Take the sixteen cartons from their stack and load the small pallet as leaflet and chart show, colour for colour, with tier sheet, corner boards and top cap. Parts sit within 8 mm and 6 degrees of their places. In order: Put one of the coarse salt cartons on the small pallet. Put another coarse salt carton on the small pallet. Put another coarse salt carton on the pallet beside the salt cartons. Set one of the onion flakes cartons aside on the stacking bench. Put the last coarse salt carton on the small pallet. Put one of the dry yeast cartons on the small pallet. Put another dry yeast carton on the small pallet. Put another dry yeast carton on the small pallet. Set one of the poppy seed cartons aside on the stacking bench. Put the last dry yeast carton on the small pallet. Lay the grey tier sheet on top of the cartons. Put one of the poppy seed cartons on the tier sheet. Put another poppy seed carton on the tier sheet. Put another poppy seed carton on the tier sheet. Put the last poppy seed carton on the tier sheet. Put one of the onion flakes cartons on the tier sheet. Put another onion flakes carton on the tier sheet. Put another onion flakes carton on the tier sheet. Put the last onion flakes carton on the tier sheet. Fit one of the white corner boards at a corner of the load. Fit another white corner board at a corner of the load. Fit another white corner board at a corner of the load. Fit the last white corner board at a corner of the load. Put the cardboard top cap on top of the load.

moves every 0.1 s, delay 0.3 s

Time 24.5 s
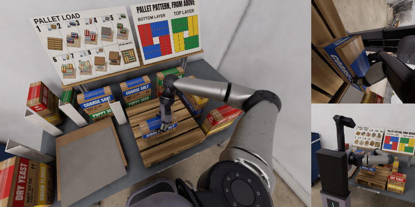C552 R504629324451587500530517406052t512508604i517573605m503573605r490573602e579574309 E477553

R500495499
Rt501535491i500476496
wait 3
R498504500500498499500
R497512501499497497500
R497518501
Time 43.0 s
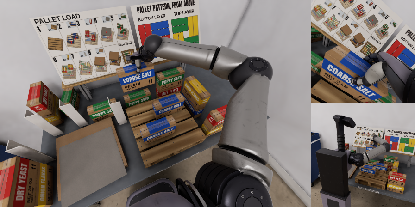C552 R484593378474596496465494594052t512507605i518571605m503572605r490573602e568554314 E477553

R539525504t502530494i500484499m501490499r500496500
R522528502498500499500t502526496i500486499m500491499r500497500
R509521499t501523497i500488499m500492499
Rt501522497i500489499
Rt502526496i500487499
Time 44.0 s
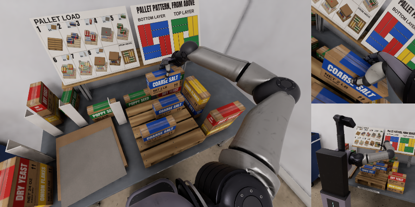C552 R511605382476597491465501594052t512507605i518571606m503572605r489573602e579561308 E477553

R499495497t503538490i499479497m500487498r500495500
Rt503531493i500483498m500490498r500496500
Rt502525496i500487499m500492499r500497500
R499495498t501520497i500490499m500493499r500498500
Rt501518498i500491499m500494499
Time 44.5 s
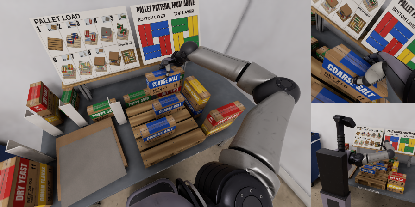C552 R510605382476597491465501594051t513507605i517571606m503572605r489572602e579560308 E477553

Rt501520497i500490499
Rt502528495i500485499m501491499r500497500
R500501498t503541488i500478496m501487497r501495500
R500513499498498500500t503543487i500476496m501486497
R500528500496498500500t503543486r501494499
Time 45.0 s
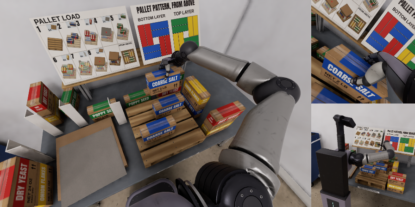C552 R510604382476597491465501594052t513507605i517572605m503572605r489573602e579560308 E477553

R500540500496498500500
R499548500t503540488i499477496e494515507
R500552499t502535491i499481497m500488498r500495500e495517506
R500549497t502529494i499484498m500490498r500496500e496517505
R501542494t501523496i500488499m500492499r500497500
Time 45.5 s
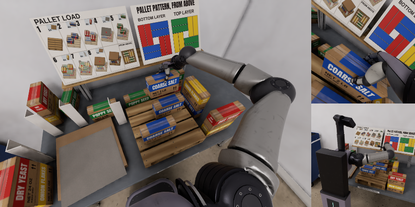C552 R510615383477596487463504593051t513508605i518571605m504572605r490572602e577563310 E477553

R502532492t501519497i500490499m500493499r500498500
R503522491t501517498i500491500m501494500
R503513492t501521497i500489499m501493499
Rt502529494i500484498m501490498r500496500
Rt503540488i500478496m500487497r501495500
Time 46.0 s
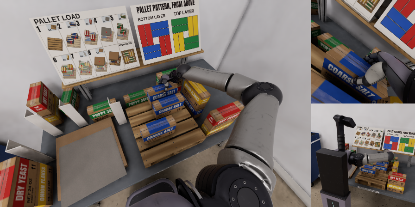C552 R511634382477596486463504593052t513507605i517572605m503572605r489572602e576569311 E477553

Rt504542487i500477496m500486497r501494500
Rt504542487i500477496
Rt504541487
R499500498t502531493i500483498m500490498r500496500
R499500499499499499500t501511499i500494500m500497500r500499500
Rt500499500i500501500m500501500r500501500
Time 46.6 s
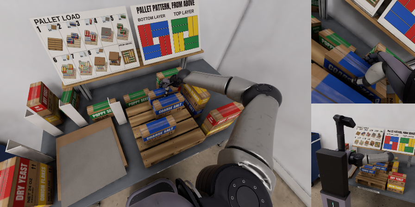C552 R511636381476596486463504593051t513508605i518571605m503571605r490572602e577569311 E477553

R499500500t500498500i500502500m500502500r500502500
R498498501499500499500t500498500i500504500m500504500r500504500
R498490502t500498500i500505500m500505500r500505500
R498480503t501490499i500511500m500511500r500512500
R498465504t501490499i500508500m500508500r500509500
R498454504i500504500m500504500r500504499
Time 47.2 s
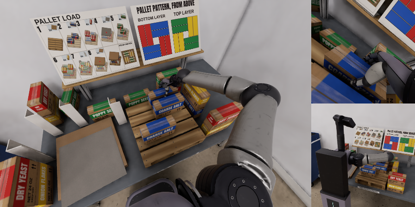C552 R511637381477596485463505593060t512502604i518574605m503574605r489575602e576569312 E477553

R501449502500502499500t500499501
R505451500500506499500t500503501r500499500
R515463499499514497500t500504501e510491491
R525478499499523495500
R534490499499531494500
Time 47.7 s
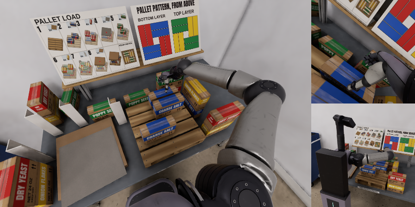C552 R511622383478596486464505593078t513492604i518583606m503583606r489583602e577564310 E477553

R539495498499535493500
R541498498499537492500
R542498498499538492500
R542499498499539492500
R542498499499539492500
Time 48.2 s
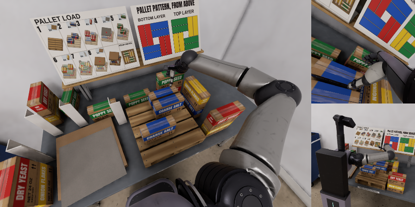C552 R522614383480598491499508600074t513496605i518583606m503583606r489583602e582562306 E477553

R542498499499539492500
R542498499499539492500e497500503
R542499499499539492500
R542499498499539492500
R540499498498537492500
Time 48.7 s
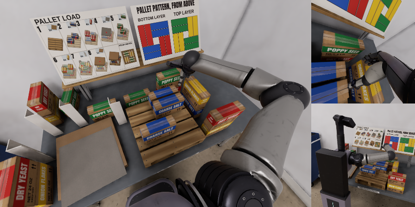C552 R540614383488599498551508586074t513496605i518582606m503583606r489583602e583561305 E477553

R537500499499534493500
R528507499499526494500
R519515499499517496500
R509514499499509497500
hold
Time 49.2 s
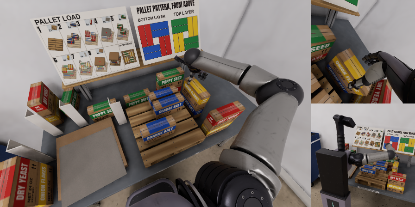C552 R557615383498600500587502549074t513496605i518582606m503583606r489583602e579561308 E477553

hold
R500500499
hold
hold
hold
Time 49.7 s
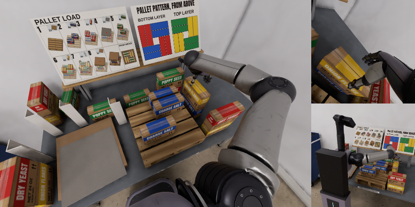C552 R560619383501600499592500539074t513496605i518582606m503583606r489583602e578561310 E477553

hold
R499500500
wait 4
R500509498501500501500
R500520498
R501527498501500501500
R500527499
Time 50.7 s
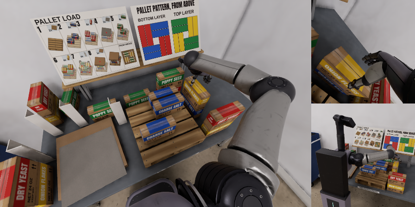C552 R560619383501600499592500539074t513496605i518582606m503583606r489583602e578561310 E477553

R499519499
R499510499
hold
hold
hold
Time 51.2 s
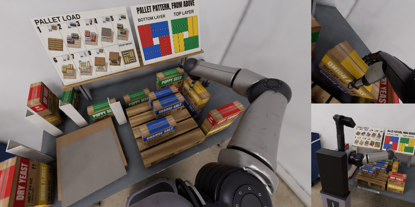C552 R561629382500600500592500539074t513496605i518582606m503583606r489583602e577564310 E477553

R499500499t500504500i500497500m501497500r500496500
R498501499t500512500i500489500m501489500r500489500
Ri500489500m500489500r500489500
Rt500511500i500490500m500489500r500489500
R499499500t500504500i500499500m500499500r500495500
Rt501518499i500492500m500496499r500498500
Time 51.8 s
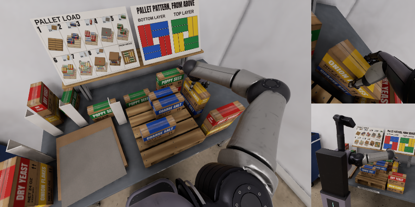C552 R560630382500600500592500539060t513503605i518575606m504576606r489576602e577564311 E477553

Rt502533493i500484498m500492498r500496499
R499497499t503540490i499479497m500489498r500495499
R499487499t503538490r501494499
R501477499t503539488i499476495m500486497r501493500
R507474499e508497493
R517478498t502538489i500477496e513501489
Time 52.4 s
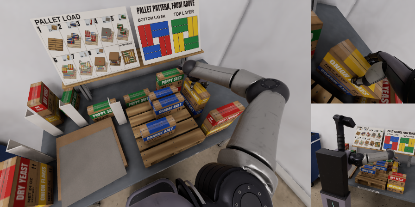C552 R560630382500600500592500540050t513509605i517571606m503572605r489572602e577564311 E477553

R536487498t501535491i501480497m501488498
R553496498t499530493i501483498m501490498r500496500
R566510497t499525495i500486499m501492499
R570525497t498521496i500488499m500493499r500497500
R559543497t498520497i500489499
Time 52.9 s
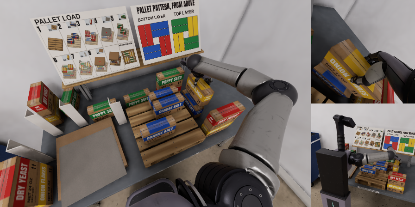C552 R567622382500600500592500539050t514508605i517571605m503571605r489571602e582564306 E477553

R543556497i500488499
R525555498t500528494i500484498m501491498
R511546499t501533492i499482497m501490498r501496499
R503529499t502538490i499479497m500488498r501495499
Rt502539489i499478496r500494499
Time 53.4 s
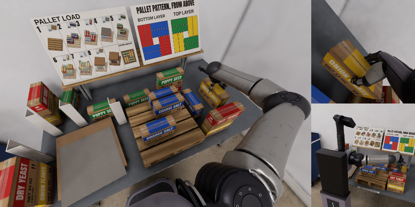C552 R590637382499600500592501539051t513507604i518571605m503571605r489571603e586569302 E477553

Rt502538490i500479497
Rt502535491i500480497
Rt501532493i500483498m501490498r501495500
Rt501528494i500485498m501491498r501496500
R500502499501499500500t500524496i500487499m501493499
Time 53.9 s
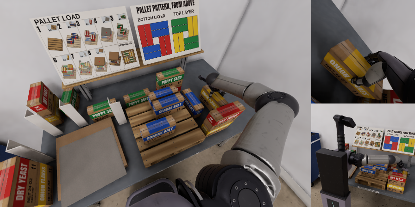C552 R592647382500600500592500539050t513508605i517570605m503571605r489571602e584570304 E477553

R500511498501498501500t500522497i500488499m500493499r500497500
R500518498502498501500i500489499
R500521498t500524496i500488499
R499518499t501529494i499485498m500491498r500496500
R499514499t502536491i499481497m500489498r500495500
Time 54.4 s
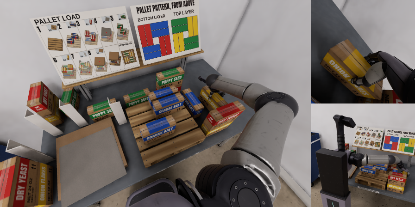C552 R592650382499600501591501541051t513507605i518571605m503571605r489571602e584571305 E477553

R499509499t503539489i499478496m500488497
Rr501494499
Rt502537490i500479497m501488498
Rt501535491i500481497m501489498
Rt500531494i500483498m501490499r500496500
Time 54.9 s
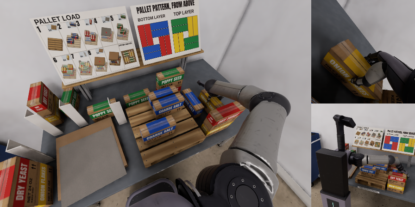C552 R592657382499600502591500541050t513508604i517571605m503571605r489571602e582573307 E477553

Rt500527495i500485498m500492499
R499498499t500519497i500490499m500494499r500497500
Rt500507500i500496500m500498500r500499500
R498497499t500499500i500501500m500501500r500501500
R498496499499500501500t500499500i500502500m500502500r500502500
R498493499t500498500i500503500m500503500r500503500
R499484499t500497500i500504500m500504500r500504500
R499475499t500488499i500511500m500511500r500511500e510495492
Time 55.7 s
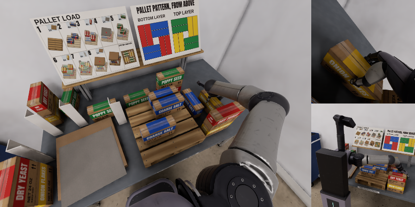C552 R592657382498600502591501541055t513505605i517573605m503573606r489572602e582573307 E477553

R499466499t500490500m500509500r500509500e513495489
R497464499t499494500i500504500m500505500
R485471499
R471482500500501499500t500502500i500499500
R450492500
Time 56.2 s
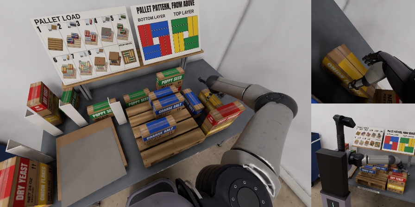C552 R592647382498600501591502541077t513494604i517584605m503583606r489583602e586571303 E477553

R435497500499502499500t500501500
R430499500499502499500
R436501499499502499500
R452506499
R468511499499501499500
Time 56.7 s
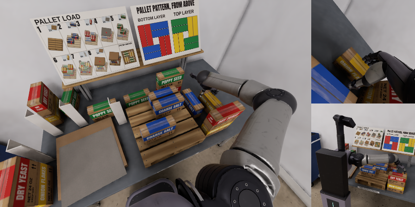C552 R573643382499600501592501540074t513496604i517583605m503583606r489583602e580568308 E477553

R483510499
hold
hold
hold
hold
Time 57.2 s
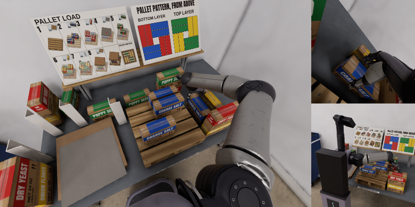C552 R560646382500600500592500538074t513496605i517583605m503583606r489583602e573568314 E477553

R509499488e515503490
R519499477
R526500469
R526500469501501501500
R518500478
R509500488
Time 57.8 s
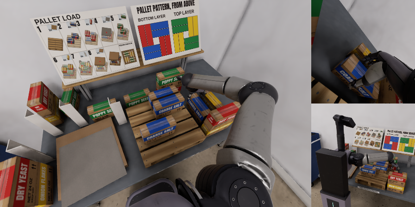C552 R564647378500600500592500538074t513496605i517583605m503583606r489583602e579569309 E477553

R503500495500500500500
R500500498
hold
hold
R501509499499500499500
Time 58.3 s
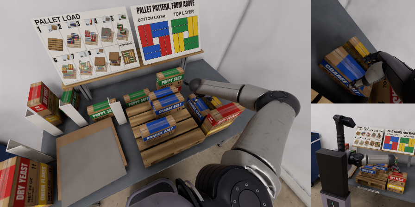C552 R569647371499600501593501538074t513496605i517583605m503583606r489583602e585570304 E477553

R502519499
R502526499
R501526499
R500519499
hold
hold
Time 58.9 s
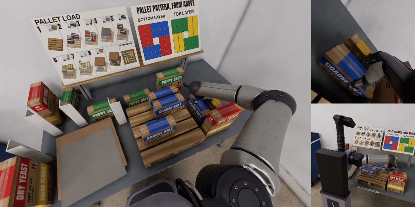C552 R570653371500600499593500538074t513496605i517583605m503583606r489583602e582571307 E477553

hold
hold
R498500500t500504500i500496500m500497500r500496500
R497501500t500512500i500489500m500489500r500488500
Ri500489500m500489500
Rt500511500i500489500m500489500r500489500
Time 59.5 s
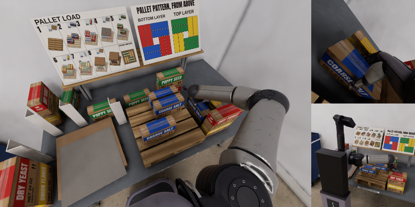C552 R570657371500600500593500538074t513496605i517582605m503583606r489583602e581572308 E477553

Rt500504500i500499500m500500499r500497500
Rt501518499i500492500m500497499
Rt502534493i500484498m500493498r501496499
R499496500t503539490i500479497m500490498r501494499
R500484500
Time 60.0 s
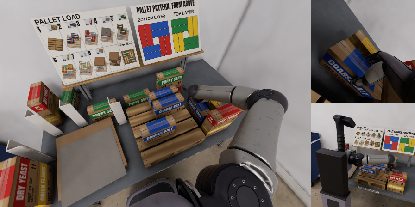C552 R570657371500600500593500538053t513506605i517572606m503573605r489572602e581572308 E477553

R500467500t503540488i499476496m501486498r500493500
R499443500
R498419499t502539488
R498407498501499500500t501536490i500478496m500488498e521489477
R498402498501496500500t500532492i500481497m500490498r501495500
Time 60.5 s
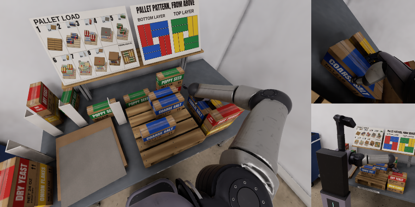C552 R570650371500600499593500538051t514508605i517572606m503572605r489572602e583569305 E477553

R495402497502490500500t499529494i500483498m500491499
R492406497502482499500t499526495i500485499m501492499r501496500
R488423496503472499500t498524496
R486444496504465498500t498523496i500486499m501492499r500496499
R484467496505461498500t499525495i500484498
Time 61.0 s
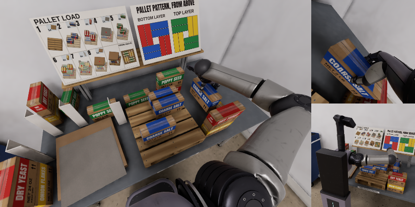C552 R568614371500600501589500546051t514508605i517572605m503572605r489572602e590565297 E477553

R484483496505459499500t500533492i500481497m500490498r500495499
R483492496505459499500t502539489i500478496m500488498r500494500
R483495496505459499500t502540488i500477496
R483496496506459499500
R483496496506458499500
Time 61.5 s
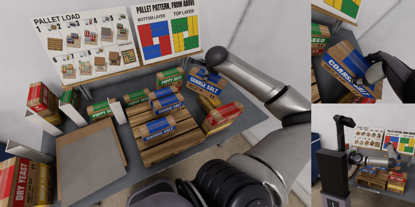C552 R563601370499600506554495584051t513508605i518571606m503572605r489572602e596571288 E477553

R483496496506458499500t502536491i499479497m500489498
R483496496505458499500t501532492i499482497m500490498r501495500
R483496497505459499500t501528494i500484498m500492498
R484496497506459499500t500524496i500487499m501493499r501496500
R484496497506460499500t500523497i500488499m501494499
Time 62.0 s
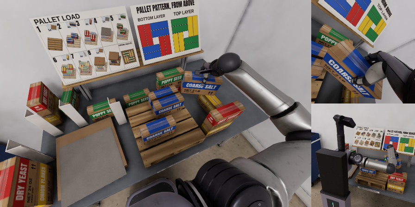C552 R556601370496599512499488599051t513508605i517571606m503572605r489572602e600578280 E477553

R486495497506463499500r500497500
R488495497504469500500t501525496i500487499m500493499
R490495498503476500500t502534492i500482497m500490498r500495499
R493496498502485500500t503540489i499478496m500489498
Rt503541488m500488498r500494499
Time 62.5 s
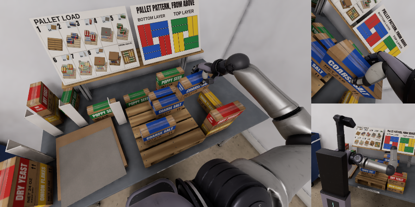C552 R550601369490598514449482584052t513507605i518571606m504572605r490572603e600579279 E477553

Ri499478496
hold
Rt502538489i500479496m501489498
Rt501533492i500482497m501491498
Rt500529494i500484498m500492499r501496500
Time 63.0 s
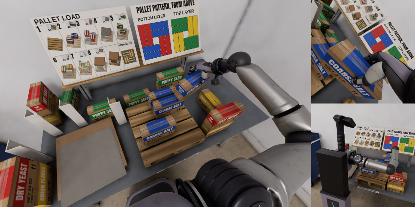C552 R548601369488598514438481576051t513508605i517571605m503571605r489571602e600579280 E477553

Rt500526496i500486499m500493499
R499495497t500524496i500488499m500494499r500497500
Rt500523497
Rt500527495i500486498m500493499
Rt501534492i500482497m500491498r500495500
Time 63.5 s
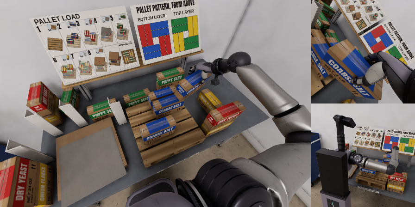C552 R548601369488598514438481576052t513507605i517571606m503571606r490571602e600579280 E477553

Rt502540489i500479496m501489498
Rt502541488i500478496r501494499
hold
Rt502539489i499479496 B499502499
Rt502536491i499481497m500490498r500495500 B497509496
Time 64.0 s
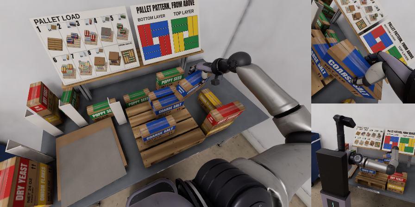C552 R548601369488598514438481576051t513507605i518570605m504571605r489571602e600579280 E477553

Rt501531493i499484498m500492499 B494519491
Rt501528495i500486499m500493499r500496500 B492530487
Rt500525496i500487499m500494499 B489539483
R498495497t500523497i500488499r500497500 B486547479
B484554475
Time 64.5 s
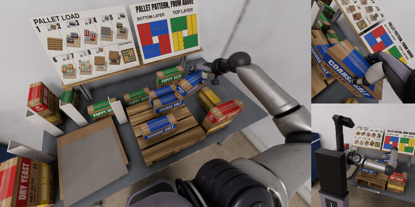C552 R548601368488598514438481576051t513507605i517571606m504571606r489571602e599579279 E477553

Rt501529495i500485498m500492499r500496500 B483560473
Rt502538490i499480497m500490498r500495499 B483563472
Rt503541488i499478496m500489498r500494499 B482565471
Rt503542487i499477495m500488497 B482565470
B482564471
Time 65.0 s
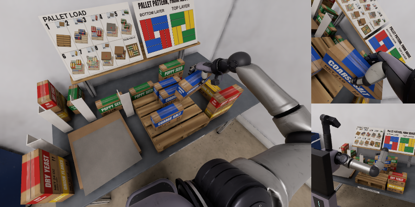C552 R548601369488598514438481576051t513507605i518571606m503571606r489571602e599579280 E477553

Rt502540488i500477496m501488498r501494500 B483561472
Rt501536490i501480497m501489498r501495500 B484556475
Rt500531493i501483498m501491499 B486549478
Rt499526495i500486498m500493499r500496500 B488542481
R500497500t499523496i499488499m500494499r500497500 B490534484
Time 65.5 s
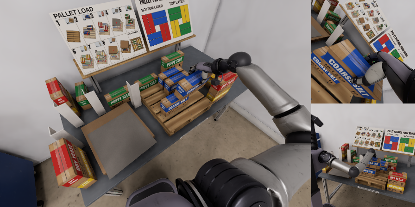C552 R549601369488598514438481576051t514507605i517571605m503571605r489571602e600579281 E477553

Rt499521497i499489499 B493524489
B496514494
Rt500528495i500485498m500492499
Rt501534492i500482497m500491498r501496499
Rt502540489i500479496m500489498r501495499
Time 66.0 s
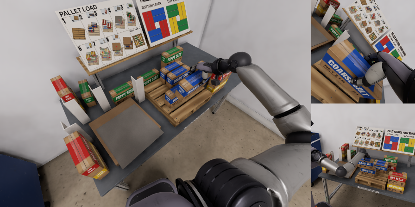C552 R549601369488598514438481576052t513506604i517571605m503571606r489571602e601579281 E477553

hold
Rt502539490
Rt502537491i500481497m501490498r500495500
Rt501533492i500483497m501491498
Rt501530494i499485498m500492499r500496500
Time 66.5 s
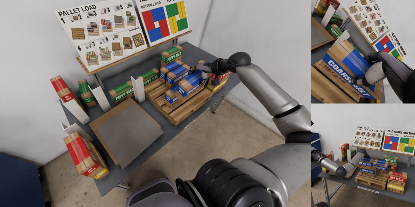C552 R548601369488598514438481576051t513507604i518570605m503571606r490571602e600579280 E477553

Rt501527495i499486498m500493499
Rt501526496i499487499r500497500
hold
hold
R501509500500500501500t501528495i500486498
